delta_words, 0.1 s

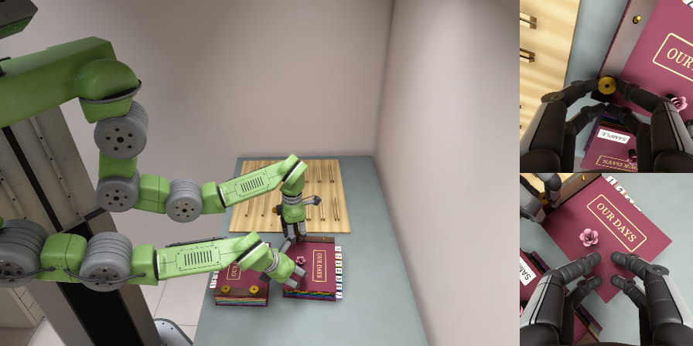R 38 837 684, 43 82 38, 67 0 -75, 12, tips 18 -14 146, 18 14 147, -18 13 146, -18 -14 146. L 46 841 837, 0 100 0, 24 0 -97, 19, tips 18 18 146, 18 -17 147, -18 -7 143, -18 7 144. Base. Camera 904, -4 57 82, 100 7 0

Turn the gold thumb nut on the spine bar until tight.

R left 2 down 4 tipaway 0 open 1t500500500i500501499m500500500r500500501 L away 7 cw 25 close 15t500494498i501510497m500499500r500501500 B500500500
